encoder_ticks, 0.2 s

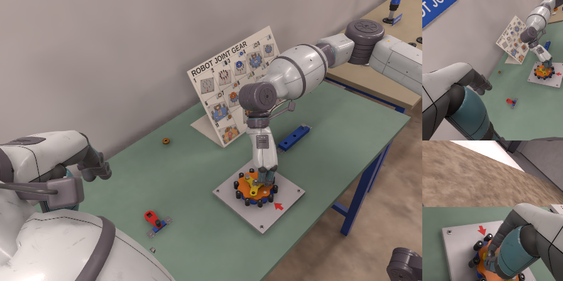R joints 132 28 -93 100 126 -65 -55, 626 95 59, -1 1 -100, -50 86 1, 3, tips 22 40 153, 24 71 155, 9 56 79. L joints 150 60 -57 61 104 -115 -35, 669 560 479, 0 0 -100, -61 79 0, 119, tips 21 14 152, 30 -130 154, 6 -130 154. Torso joints 280. Base. Camera 380 644 820, 45 -56 -70, -83 -55 -9
3554,2368,991,3191,3478,1306,1422,3,22,40,153,24,71,155,9,56,79,3749,2728,1399,2747,3233,740,1654,119,21,14,152,30,-130,154,6,-130,154,280,0,0,2048

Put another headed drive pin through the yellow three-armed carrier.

3554,2368,991,3191,3478,1307,1422,0,23,47,151,25,64,153,9,56,78,3749,2728,1399,2746,3232,740,1654,119,21,14,152,30,-130,154,6,-130,154,280,0,0,2048
